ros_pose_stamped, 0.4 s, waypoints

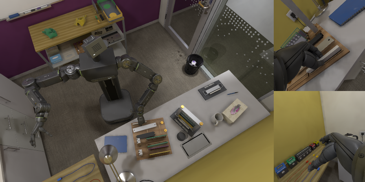R 562 -403 1296, 80 28 -53, 47 -84 26, 81, tips 13 -10 103, 18 89 104, 3 90 105, -11 90 102, -24 88 86. L 463 231 785, 0 0 -100, -100 5 0, 5, tips 13 -30 104, 20 -48 105, 5 -48 105, -9 -34 52, -18 -33 47. Base. Camera 835 150 2291, -43 8 -90, 22 98 -2
right_pose: {position: {x: 0.5620, y: -0.4025, z: 1.2961}, orientation: {x: -0.828, y: -0.281, z: -0.486, w: 0.005}}
right_gripper: {position: 0.0806}
right_thumb: {thumb_x: 0.0125, thumb_y: -0.0104, thumb_z: 0.1033}
right_index: {index_x: 0.0177, index_y: 0.0890, index_z: 0.1043}
right_middle: {middle_x: 0.0033, middle_y: 0.0896, middle_z: 0.1053}
right_ring: {ring_x: -0.0105, ring_y: 0.0899, ring_z: 0.1022}
right_little: {little_x: -0.0236, little_y: 0.0879, little_z: 0.0857}
left_pose: {position: {x: 0.4626, y: 0.2307, z: 0.7847}, orientation: {x: 0.690, y: -0.724, z: 0.002, w: 0.001}}
left_gripper: {position: 0.0046}
left_thumb: {thumb_x: 0.0127, thumb_y: -0.0305, thumb_z: 0.1038}
left_index: {index_x: 0.0198, index_y: -0.0476, index_z: 0.1053}
left_middle: {middle_x: 0.0048, middle_y: -0.0476, middle_z: 0.1049}
left_ring: {ring_x: -0.0085, ring_y: -0.0338, ring_z: 0.0519}
left_little: {little_x: -0.0175, little_y: -0.0332, little_z: 0.0468}
base: {forward: 0.0000, left: 0.0000, turn_left: 0.000}

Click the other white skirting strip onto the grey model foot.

right_pose: {position: {x: 0.5620, y: -0.4026, z: 1.2961}, orientation: {x: -0.826, y: -0.287, z: -0.485, w: 0.009}}
left_pose: {position: {x: 0.4626, y: 0.2309, z: 0.7969}, orientation: {x: 0.690, y: -0.724, z: 0.002, w: 0.001}}
left_gripper: {position: 0.0000}
left_thumb: {thumb_x: 0.0147, thumb_y: -0.0503, thumb_z: 0.0955}
left_index: {index_x: 0.0179, index_y: -0.0379, index_z: 0.1015}
left_middle: {middle_x: 0.0047, middle_y: -0.0385, middle_z: 0.1001}
left_ring: {ring_x: -0.0085, ring_y: -0.0338, ring_z: 0.0499}
left_little: {little_x: -0.0178, little_y: -0.0333, little_z: 0.0442}
base: {forward: 0.0000, left: -0.0006, turn_left: 0.000}
